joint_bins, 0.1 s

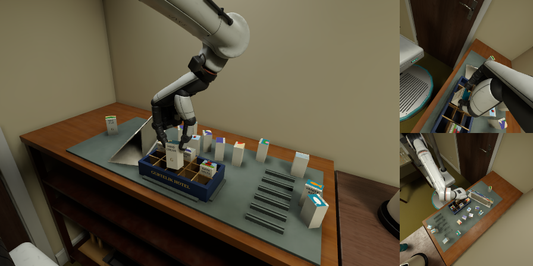R joints 10 11 100 -3 100 -136, 501 15 139, -13 -13 -98, -3 99 -13, 18, tips 21 39 176, 21 93 178, 10 64 89, -15 60 80, -31 60 72. Torso joints 412. Base. Camera 80 -277 436, 79 40 -46, 47 -88 5

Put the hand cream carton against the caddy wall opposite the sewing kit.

128 129 128 129 127 128 6 128 128 128 128 128 128 128 128 128 128 128 128 128 128 128 128 128 128 128
